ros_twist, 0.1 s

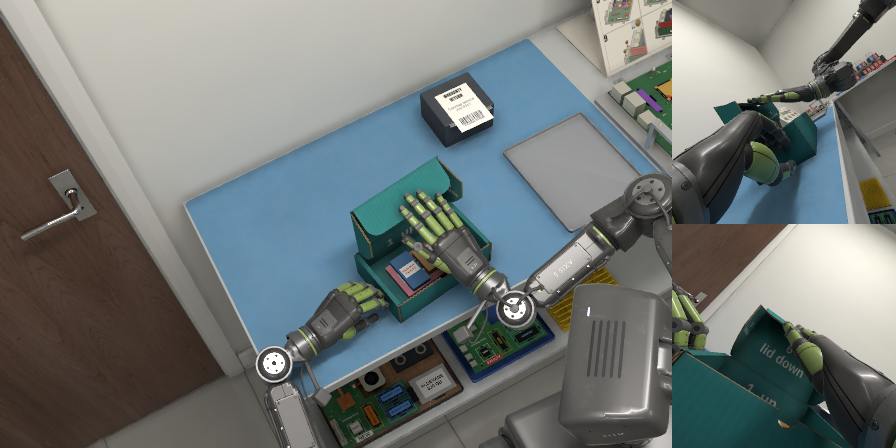R 525 73 944, 83 30 -47, 44 16 88, 31, tips 56 104 75, 27 144 96, 5 154 101, -17 146 96, -40 126 81. L 457 196 886, 19 -76 -62, -16 60 -78, 21, tips 15 -29 124, 21 -64 125, 4 -65 125, -12 -65 122, -27 -67 109. Base. Camera -217 365 2231, 55 -11 -83, -38 -92 -13

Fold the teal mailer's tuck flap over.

right_twist: {linear: {x: -0.066, y: -0.024, z: 0.058}, angular: {x: -0.20, y: 0.55, z: 0.00}}
right_gripper: {position: 0.030}
right_thumb: {thumb_x: 0.000, thumb_y: 0.000, thumb_z: 0.000}
right_index: {index_x: -0.011, index_y: -0.016, index_z: 0.023}
right_middle: {middle_x: 0.000, middle_y: 0.000, middle_z: 0.000}
right_ring: {ring_x: 0.000, ring_y: 0.000, ring_z: 0.000}
right_little: {little_x: 0.009, little_y: -0.017, little_z: 0.046}
left_twist: {linear: {x: 0.000, y: 0.000, z: 0.000}, angular: {x: 0.00, y: 0.00, z: 0.00}}
left_gripper: {position: 0.021}
left_thumb: {thumb_x: 0.000, thumb_y: 0.000, thumb_z: 0.000}
left_index: {index_x: 0.000, index_y: 0.000, index_z: 0.000}
left_middle: {middle_x: 0.000, middle_y: 0.000, middle_z: 0.000}
left_ring: {ring_x: 0.000, ring_y: 0.000, ring_z: 0.000}
left_little: {little_x: 0.000, little_y: 0.000, little_z: 0.000}
cmd_vel: {linear: {x: 0.000, y: 0.000}, angular: {z: 0.00}}
